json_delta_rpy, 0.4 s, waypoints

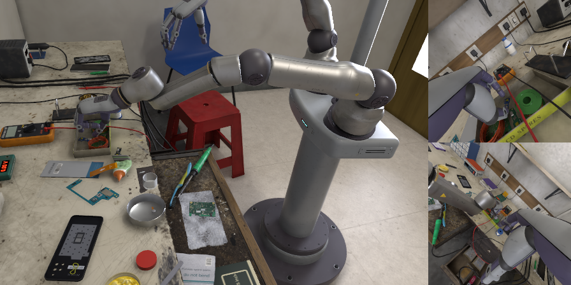R 558 0 260, 0 0 -100, 89 46 0, 106, tips 16 -12 136, 28 115 137, 5 116 138, -18 116 134. L 855 175 35, 32 2 -95, -95 -6 -32, 6, tips 16 -31 136, 24 -72 138, 5 -35 95, -11 -30 85. Camera 590 1028 613, -12 -81 -58, -99 9 7

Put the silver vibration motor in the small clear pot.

{"left": {"position": {"x": 0.0, "y": 0.0, "z": 7.5}, "grip": 0.09, "thumb": {"thumb_x": 0.1, "thumb_y": 1.8, "thumb_z": 0.0}, "index": {"index_x": -0.1, "index_y": -1.4, "index_z": 0.1}, "middle": {"middle_x": 0.0, "middle_y": -1.2, "middle_z": 3.5}, "ring": {"ring_x": 0.0, "ring_y": -0.7, "ring_z": 2.6}}}
